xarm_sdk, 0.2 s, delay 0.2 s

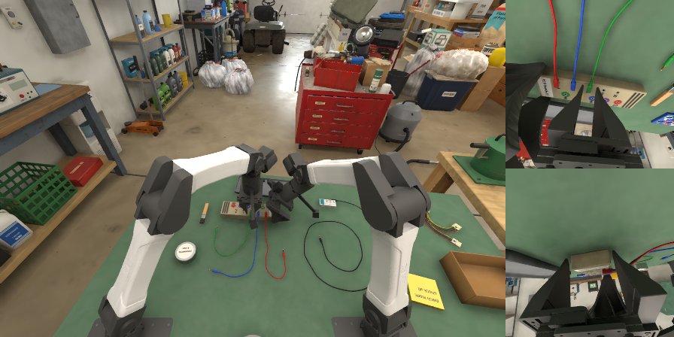R 417 -83 15, 6 65 -76, -100 9 0, 75. L 397 6 43, 24 -1 -97, 9 100 2, 22. Camera -76 0 654, 75 0 -66, 0 -100 0
right.set_servo_cartesian([416.7, -82.6, 14.8, -179.7, 40.5, -95.0])
right.set_gripper_position(850)
left.set_servo_cartesian([396.9, 5.7, 42.6, 179.1, 13.8, 174.8])
left.set_gripper_position(248)

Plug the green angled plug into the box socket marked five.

right.set_servo_cartesian([416.8, -82.9, 14.6, -180.0, 40.3, -95.5])
right.set_gripper_position(620)
left.set_servo_cartesian([396.9, 5.7, 42.6, 179.1, 13.7, 174.7])
